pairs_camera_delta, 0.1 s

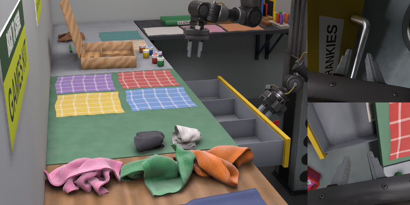R 187 -223 2196, -7 94 33, -98 -1 -19, 36. L 431 72 1981, -68 72 12, 70 61 37, 30. Base. Camera 1437, -1 -94 -34

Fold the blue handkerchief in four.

R: position x=+0 y=+0 z=+0 | L: position x=+15 y=-12 z=-1 | base forward=+0 left=+0 turn_left=+0.0
